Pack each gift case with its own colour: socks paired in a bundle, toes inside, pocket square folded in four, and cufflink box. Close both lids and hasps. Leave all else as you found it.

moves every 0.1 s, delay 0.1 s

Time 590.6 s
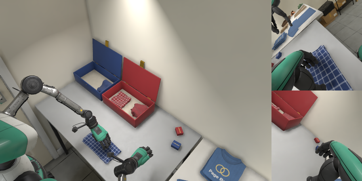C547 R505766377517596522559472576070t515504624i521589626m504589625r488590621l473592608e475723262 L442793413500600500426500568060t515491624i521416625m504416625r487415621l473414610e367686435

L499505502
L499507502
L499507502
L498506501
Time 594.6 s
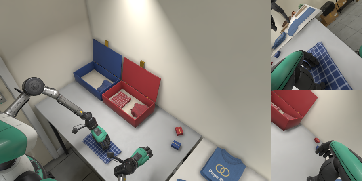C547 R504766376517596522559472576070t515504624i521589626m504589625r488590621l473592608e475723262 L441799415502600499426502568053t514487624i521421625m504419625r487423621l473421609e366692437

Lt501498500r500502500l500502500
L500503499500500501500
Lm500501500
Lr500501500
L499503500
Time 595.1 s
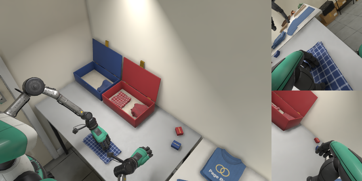C547 R504766376517596522559472576070t515504624i521589626m504589625r488590621l473592608e475723262 L442799414501600500426501568052t515488624i521421625m504420625r487425621l473424609e367691437

L499504500
hold
Ll500501500
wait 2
Lt501495500i500501500m500501500
Lt501488500i500505500m500503500
L499503499500501501500t502480497i500510499m500505499
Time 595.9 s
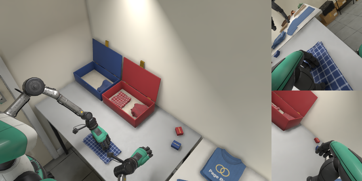C547 R504766376517596522559472576070t515504624i521589626m504589625r488590621l473592608e475723262 L441799415501600500426501568050t515487624i521422625m504421625r487426621l473425609e367691437

Lt502475496i499512498m500507499r500501500l500501500
Lt502480495i500512498m500508499r500504500l500504500
Lt501488497i500510498m500507499r500506500l500506500
L499502501t500493498i500507499m500507499r500507500l500506500
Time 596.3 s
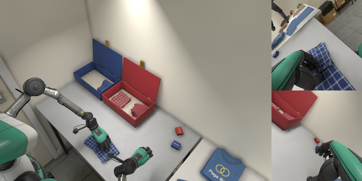C547 R505766376517596522559472576070t515504624i521589626m504589625r488590621l473592608e475723262 L442799414500600500427500568013t517461620i521435623m504430624r487429621l473427609e368691436

L499502501t500495499i500506499m500506500r500506500l500506500
Lt500496500i500505500r500505500l500505500
L499503500t500496500i500505500m500504501r500504500l500505500
Lt500495499i500505499m500504500r500504500l500504500
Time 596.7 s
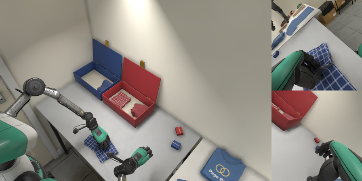C547 R504766376517596522559472576070t515504624i521589626m504589625r488590621l473592608e475723262 L442799414500600500427501568002t517456619i521441623m504437623r487436622l473435609e368691436

Lt500494498i500506499m500504500r500504500l500504500
Lt500493498i499507499m500504500r500504500l500503500
Li499507498m500504499r500503500l500503500
Lt501491497i500508498m500504499r500503500l500503500
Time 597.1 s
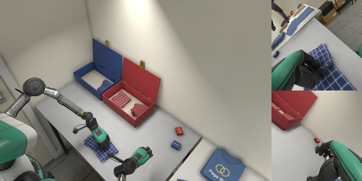C547 R504766376517596522559472576070t515504624i521589626m504589625r488590621l473592608e475723262 L442799414501600499427501568000t516456620i521442624m504440624r487441622l473439609e367691436

L499503501i500509498m500504499r500503500
Lt501490496i500509497m500504499l500502500
Lt501489496i499510497m500505499r500502500l500502500
hold
Lr500501500
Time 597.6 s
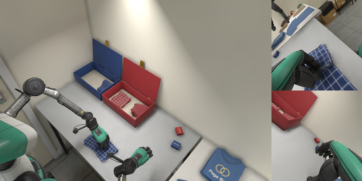C547 R504766376517596522559472576070t515504624i521589626m504589625r488590621l473592608e475723262 L442799414501600499427501568000t516457621i521442625m504442625r487445622l473443610e367691436

Lt501488495i500511496m500505498r500501500l500501500
Lt501487495r500502500
Ll500501500
hold
L499503500l500501500
hold
Li499512496
hold
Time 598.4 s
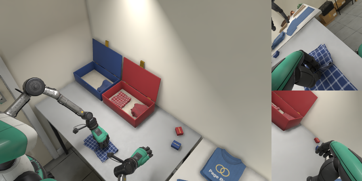C547 R504766376517596522559472576070t515504624i521589626m504589625r488590621l473592608e475723262 L442799414500600499427501568000t517457621i521442625m504443624r487447622l473445610e367691436

Lm501505498
hold
L499501500
L498499500l500501500
L499495500m500505498
L499492500500499500500t501486494r500501500
L500488500m500505498
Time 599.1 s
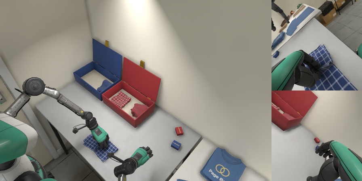C547 R505766376517596522559472576070t515504624i521589626m504589625r488590621l473592608e475723262 L441798414500600499427500568000t517457621i521442625m504443625r487447622l473446610e367690436

L500487500
L500485500500500499500m500505498
L500484500499500499500i499513495e490494503
L500483500e488495504
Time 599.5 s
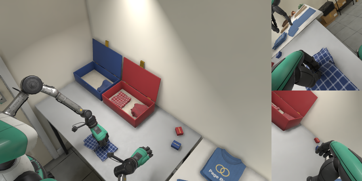C547 R505766376517596522559472576070t515504624i521589626m504589625r488590621l473592608e475723262 L441793414501600500426501568000t517456621i521442625m504444625r487448622l473446609e366686436

L499483500499500499500e492493501
L499483500499500499500e493490499
L500481500499500499500e490492501
L500481500498500498500e487496504
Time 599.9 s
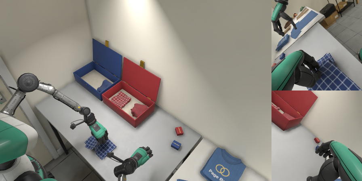C547 R505766377517596522559472576070t515504624i521589626m504589625r488590621l473592608e475723262 L441786414502600498426503568000t517456621i521442625m504444625r487448622l473446609e362683436

L499482500497500497500e485499506
L500481501496499496500e484499506
L500482502496499496500
L500483502496500496500
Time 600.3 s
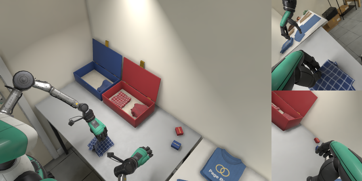C547 R505766376517596522559472576070t515504624i521589626m504589625r488590621l473592608e475723262 L441779414506600495426508567000t517456621i521442625m504444625r487448622l473446609e356682438

L500483501495500495500
L499485501495500495500
L499486502495499494500
L500487502495499495500
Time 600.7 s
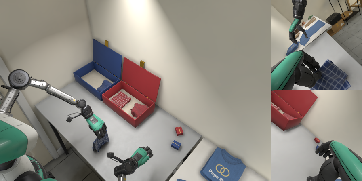C547 R505766376517596522559472576070t515504624i521589626m504589625r488590621l473592608e475723262 L442772415513599489427517566000t517456621i521442625m504444625r487448622l473446609e350683441

L500489501495500495500
L500490501496500496500
L500492501497500496500
L500494501
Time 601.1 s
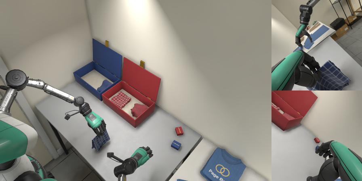C547 R505766376517596522559472576070t515504624i521589626m504589625r488590621l473592608e475723262 L442767415519596482428526564000t517456621i521442625m504444625r487448622l473446609e345686443

L500498500499500499500
hold
hold
hold
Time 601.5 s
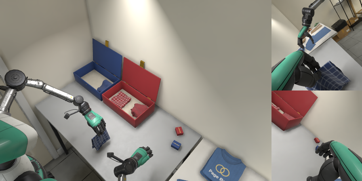C547 R504766376517596522559472576070t515504624i521589626m504589625r488590621l473592608e475723262 L442766415522596481428529563000t517456621i521442625m504444625r487448622l473446609e343687444

hold
hold
hold
hold
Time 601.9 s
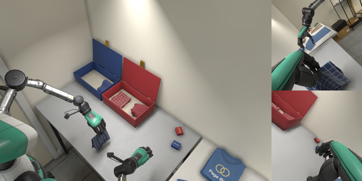C547 R504766376517596522559472576070t515504624i521589626m504589625r488590621l473592608e475723262 L442766415522596481428529563000t517456621i521442625m504444625r487448622l473446609e343687444

hold
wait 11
L499499500
L499499501500498499500
L499498502499497498500
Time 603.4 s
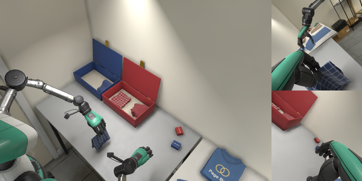C547 R505766376517596522559472576070t515504624i521589626m504589625r488590621l473592608e475723262 L442766415522596481428529563000t517456621i521442625m504444625r487448622l473446609e343687444

L498498503499496498500
L498498503498496498500
L498498504498495497500
L498498504498495497500
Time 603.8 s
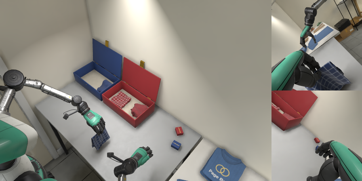C547 R504766376517596522559472576070t515504624i521589626m504589625r488590621l473592608e475723262 L442765416525595481426532559000t517456621i521442625m504444625r487448622l473446609e340688444

L497497505499495497500
L497497505499494497500
L497497506499493496500
L497497507498493496500
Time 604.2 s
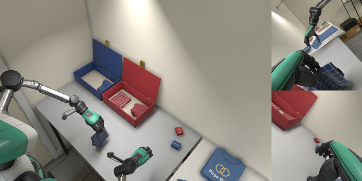C547 R505766376517596522559472576070t515504624i521589626m504589625r488590621l473592608e475723262 L441764418530593481423536553000t517456621i521442625m504444625r487448622l473446609e335690445

L496497507498493497500
L496498507498493497500
L495497507498492497500
L495497508498492496500
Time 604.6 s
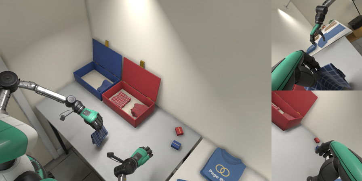C547 R504766376517596522559472576070t515504624i521589626m504589625r488590621l473592608e475723262 L440763421537591482420541544000t517456621i521442625m504444625r487448622l473446609e329692446

L495495509498491496500
L495496510499491497500
L494496510499491497500
L494496511498491497500
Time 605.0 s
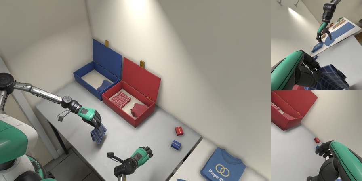C547 R504766376517596522559472576070t515504624i521589626m504589625r488590621l473592608e475723262 L438762425543589484418546533000t517456621i521442625m504444625r487448622l473446609e322695446

L494496510498490498500
L494495511499490498500
L493495512499489499500
L492495513499489499500
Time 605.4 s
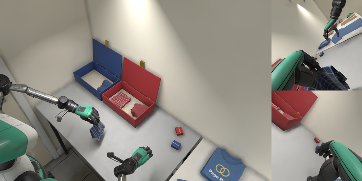C547 R504766376517596522559472576070t515504624i521589626m504589625r488590621l473592608e475723262 L436760429548587489415549521000t517456621i521442625m504444625r487448622l473446609e316698446

L492494513499489500500
L492494513500489500500
L492494514500488500500
L491494515500487501500
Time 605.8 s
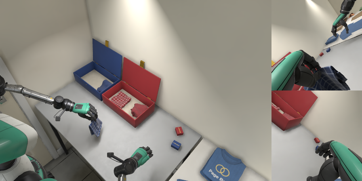C547 R504766376517596522559472576070t515504624i521589626m504589625r488590621l473592608e475723262 L433758435550587496414550507000t517456621i521442625m504444625r487448622l473446609e311697444

L490493517500486501500
L490492518500486501500
L489493519500486502500
L489493519500486502500e490497495
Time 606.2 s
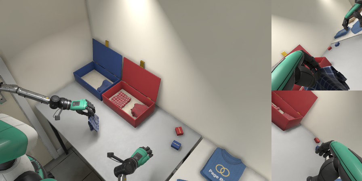C547 R504766376517596522559472576070t515504624i521589626m504589625r488590621l473592608e475723262 L429756442549587505414549490000t516456621i521442625m504444625r487448622l473446609e306695442

L488493519500485502500e488504496
L487492520500485502500e488507496
R500499500 L487491520500486502500e490505496
L487493521499487502500e490506496
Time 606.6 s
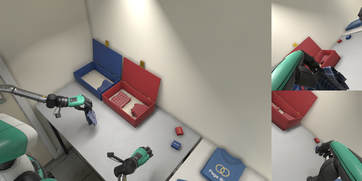C547 R505766377517596522559472576070t515504624i521589626m504589625r488590621l473592608e475722262 L424753450545588514416547473000t516456621i521442625m504444625r487448622l473446609e301695440

L487493521499487503500e490509497
L486494521499488503500e492510497
L486493521499489503500e491508497
L485493521500490502500e491510497
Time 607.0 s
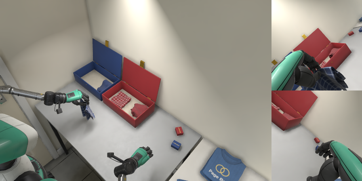C547 R505766376517596522559472576070t515504624i521589626m504589625r488590621l473592608e475723262 L419750459539590520421544457000t516456621i521443625m504444625r487448622l473446609e297698439

L485494521499492502500e491510496
L485495521499493502500e491509496
L485496520499494502500e492510496
L485495519499495502500e492509496
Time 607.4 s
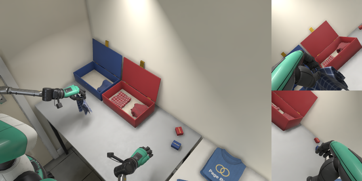C547 R504766376517596522559472576069t515504624i521589626m504589625r488590621l473592608e475723262 L412748468534591523425541447000t516456621i521443625m504444625r487448622l473446609e294702437

L485495519498495502500e492508497
L485495519498495502500e494506497
L485496519499495502500e494506498
L485496519499496502500e495505497
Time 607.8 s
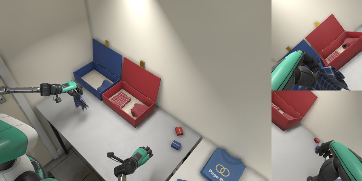C547 R505766376517596522559472576070t515504624i521589626m504589625r488590621l473592608e475723262 L406746475529593523428537441000t516456621i521443625m504444625r487448622l473446609e290705435

L485496519499496502500
L485496519498496502500
L485496518498496502500
L485496517499497502500
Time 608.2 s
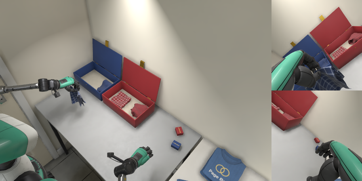C547 R505766376517596522559472576070t515504624i521589626m504589625r488590621l473592608e475723262 L400745483526594523431534437000t516456621i521443625m504444625r487448622l473446609e288707434

L486496517499497502500
L486497517499497502500
L486497517498497502500
L486497516498498502500
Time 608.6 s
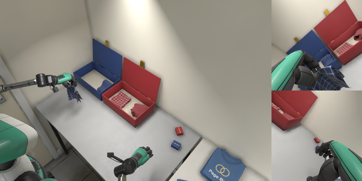C547 R505766376517596522559472576070t515504624i521589626m504589625r488590621l473592608e475723262 L394744490522595522433531433000t516456621i521443625m504444625r487448622l473446609e287708433

L486497516498498502500
L486498515
L487498514499498501500
L488498514499499501500
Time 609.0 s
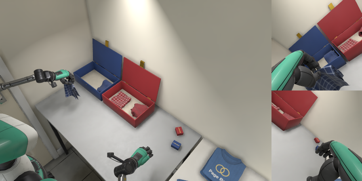C547 R505766376517596522559472576070t515504624i521589626m504589625r488590621l473592608e475723262 L389743497519596520434528430000t516456621i521443625m504444625r487448622l473446609e287708433

L488498514498499502500
L488498513
L489498512499499502500
L489498511499499501500
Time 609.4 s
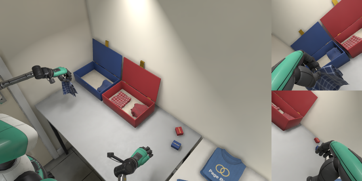C547 R505766376517596522559472576070t515504624i521589626m504589625r488590621l473592608e475723262 L384742502517597519434525429000t516456621i521443625m504444625r487448622l473446609e286708433

L491498510499500501500
L491499510498500501500
L491499509
L492499508499500501500
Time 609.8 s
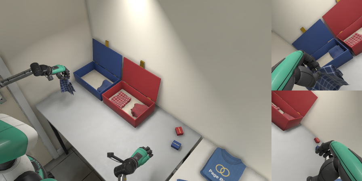C547 R505766376517596522559472576070t515504624i521589626m504589625r488590621l473592608e475723262 L379742507516597517434523428000t516456621i521443625m504444625r487448622l473446609e287708433

L492499507499500501500
L494499506
L496500504
hold
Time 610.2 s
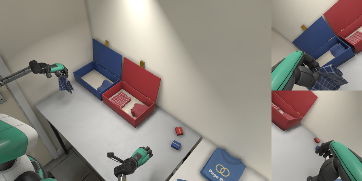C547 R505766376517596522559472576070t515504624i521589626m504589625r488590621l473592608e475723262 L376741509514598515434521428000t516456621i521443625m504444625r487448622l473446609e287708433

hold
hold
hold
hold
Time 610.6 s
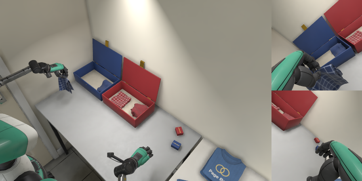C547 R505766376517596522559472576070t515504624i521589626m504589625r488590621l473592608e475723262 L376742510514598516434521428000t516456621i521443625m504444625r487448622l473446609e287708433

B502500499
B506501499
B513503500
B521504501
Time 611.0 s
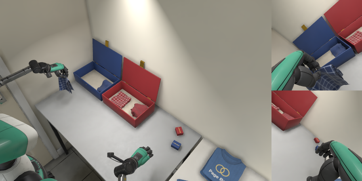C547 R505766377517596522559472576070t515504624i521589626m504589625r488590621l473592608e475723262 L377741510515598516434521428000t516456621i521443625m504444625r487448622l473446609e288708434

B528505500
B533506500
B537507500
B540507500
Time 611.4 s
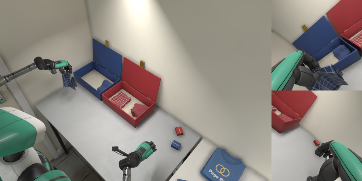C547 R511766386517596522559472576070t515504624i521589626m504589625r488590621l473592608e481723271 L382742519514598516434521428000t516456621i521443625m504444625r487448622l473446609e293708443

B542508500
B544508500
B543508500
B541507500
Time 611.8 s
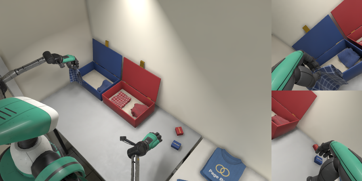C547 R520766400517596522559472576070t515504624i521589626m504589625r488590621l473592608e490723286 L391741534514598516434521428000t516456621i521443625m504444625r487448622l473446609e302708457

B537507500
R499498498500500500500 B533506500
B527505500
R499499499 B521504500
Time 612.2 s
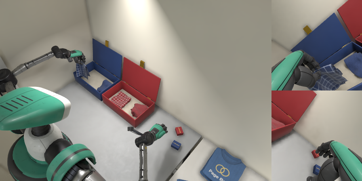C547 R528766414517596522559472576070t515504624i521589626m504589625r488590621l473592608e498723299 L400742547514598515434521428000t516456621i521443625m504444625r487448622l473446609e310708470

B513503500
hold
L498498498500500500500
hold
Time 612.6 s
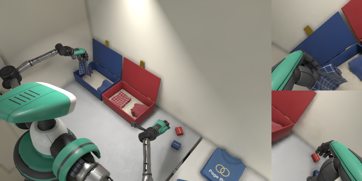C547 R531767419517596522559473576069t515504624i521589626m504589625r488590621l473592608e501723304 L403742553514598515434521428000t516456621i521443625m504444625r487448622l473446609e313708475

hold
hold
hold
hold
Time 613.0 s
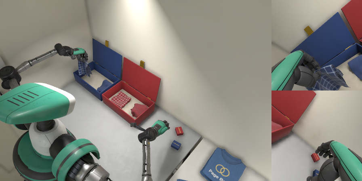C547 R531766419517596522559472576070t515504624i521589626m504589625r488590621l473592608e501723304 L403741552514598515434521428000t516456621i521443625m504444625r487448622l473446609e313708475

hold
hold
hold
hold
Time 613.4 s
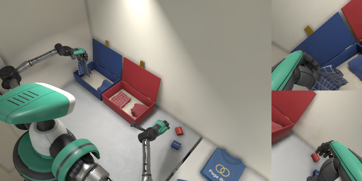C547 R531766418517596522559472576070t515504624i521589626m504589625r488590621l473592608e501723304 L403741552514598515434521428000t516456621i521443625m504444625r487448622l473446609e313708475

hold
hold
hold
hold
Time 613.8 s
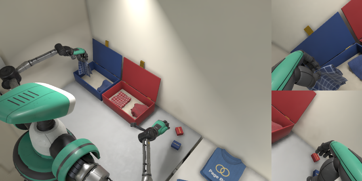C547 R531766418517596522559472576070t515504624i521589626m504589625r488590621l473592608e501723304 L403742552514598515434521428000t516456621i521443625m504444625r487448622l473446609e313708475

hold
hold
hold
hold
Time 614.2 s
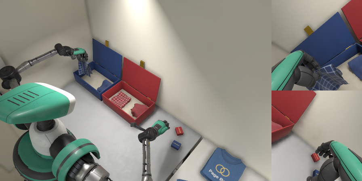C547 R531766418517596522559472576070t515504624i521589626m504589625r488590621l473592608e501723304 L403742552514598515434521428000t516456621i521443625m504444625r487448622l473446609e313708475

hold
hold
hold
hold
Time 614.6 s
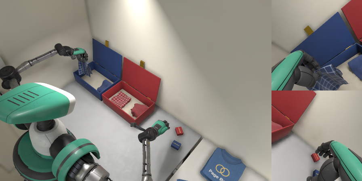C547 R531766418517596522559472576070t515504624i521589626m504589625r488590621l473592608e501723304 L403742552514598515434521428000t516456621i521443625m504444625r487448622l473446609e313708475

hold
hold
hold
hold
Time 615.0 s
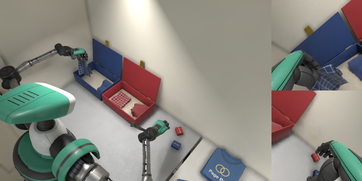C547 R531766418517596522559472576070t515504624i521589626m504589625r488590621l473592608e501723304 L403742552514598515434521428000t516456621i521443625m504444625r487448622l473446609e313708475

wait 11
L500500503
L500500507499500501500
L500501510498500502500
L500501511498500502500
